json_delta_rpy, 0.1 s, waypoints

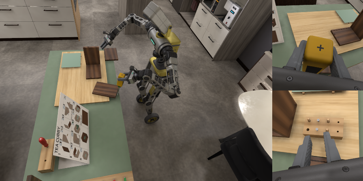R 516 -298 995, 71 12 -70, 17 -99 0, 24. L 484 320 1178, 73 -50 -47, -57 -82 0, 42. Base. Camera 709 1097 2019, -27 -58 -77, -95 30 11

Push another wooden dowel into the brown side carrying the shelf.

{"right": {"position": {"x": 31.8, "y": -15.4, "z": -20.0}, "rotation": {"roll": -0.2, "pitch": 0.1, "yaw": -0.9}, "grip": 0.20}, "left": {"position": {"x": -1.0, "y": -1.0, "z": 1.0}, "rotation": {"roll": 0.0, "pitch": 0.5, "yaw": 0.0}, "grip": 0.29}, "base": {"forward": -0.4, "left": -0.1, "turn_left": 0.0}}
